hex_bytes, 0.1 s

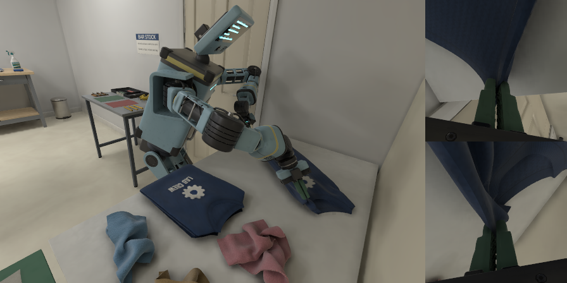R 369 490 593, 47 77 -43, 88 -46 14, 4. L 260 493 1207, 37 88 28, -89 42 -15, 4. Base. Camera 1353, 2 43 90, 100 -4 0

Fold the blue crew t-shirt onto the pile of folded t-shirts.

80F76B81A8138027F5FF2802891825800800800F13800800800
